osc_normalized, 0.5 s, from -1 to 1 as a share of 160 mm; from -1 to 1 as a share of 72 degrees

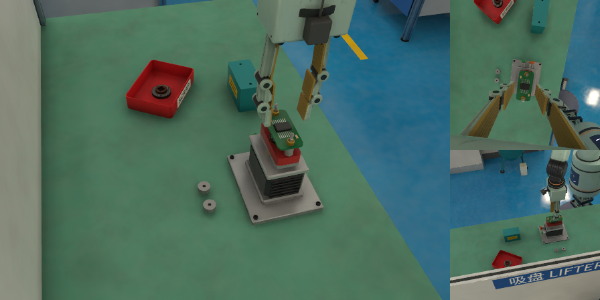R 555 412 211, 0 0 -100, -25 -97 0, 61. Base. Camera 102 818 732, 58 -36 -73, -50 -87 3

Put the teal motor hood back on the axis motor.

[0.459, -0.161, 0.119, 0.000, 0.000, 0.007, 0.23, 0.000, 0.000, 0.000]
